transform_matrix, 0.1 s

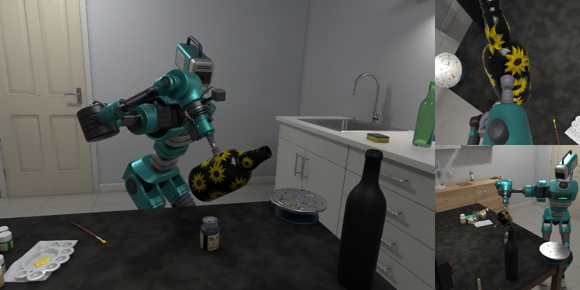R 488 -419 1019, 56 -3 -83, -4 -100 0, 0. Camera 823 -945 1185, -53 82 -23, 84 55 3
matrix: 0.825 -0.043 0.563 0.488 -0.034 -0.999 -0.025 -0.419 0.564 0.002 -0.826 1.019; gripper: 0.000

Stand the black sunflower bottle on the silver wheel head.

matrix: 0.781 0.050 0.622 0.510 0.038 -0.999 0.032 -0.376 0.623 -0.001 -0.782 1.030
